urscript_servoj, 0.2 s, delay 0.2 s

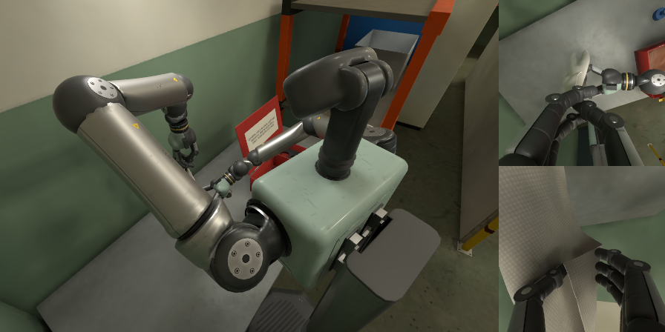R joints 70 29 -110 91 -1 21 -29, 497 126 229, -2 94 -34, -100 -2 0, 40, tips 0 -29 145, 23 28 147, 0 28 146, -23 28 146. L joints 134 19 -128 101 -62 37 -113, 534 120 442, 0 0 -100, -17 -99 0, 0, tips 0 -6 140, 23 12 140, 0 -17 152, -23 6 140. Torso joints 889. Base. Camera -103 337 1016, 57 -45 -69, -63 -78 -1
servoj([1.2203, 0.5052, -1.9112, 1.5907, -0.0132, 0.3604, -0.5086]) # right
rq_move(174) # right
set_thumb([0.000, -0.029, 0.145]) # right
set_index([0.023, 0.028, 0.147]) # right
set_middle([0.000, 0.028, 0.146]) # right
set_ring([-0.023, 0.028, 0.146]) # right
servoj([2.3453, 0.3316, -2.2339, 1.7546, -1.0787, 0.6451, -1.9724]) # left
rq_move(255) # left
set_thumb([0.000, -0.006, 0.140]) # left
set_index([0.023, 0.012, 0.140]) # left
set_middle([0.000, -0.017, 0.152]) # left
set_ring([-0.023, 0.006, 0.140]) # left
set_torso([0.889])
set_base([0.000, 0.000, 0.0000])

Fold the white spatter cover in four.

servoj([1.2207, 0.5088, -1.9119, 1.5948, -0.0131, 0.3593, -0.5097]) # right
rq_move(173) # right
set_thumb([0.000, -0.030, 0.145]) # right
set_ring([-0.023, 0.028, 0.147]) # right
set_thumb([0.000, -0.020, 0.130]) # left
set_index([0.023, 0.013, 0.140]) # left
set_middle([0.000, 0.014, 0.138]) # left
set_ring([-0.023, 0.007, 0.140]) # left
set_base([0.000, 0.000, -0.0002])
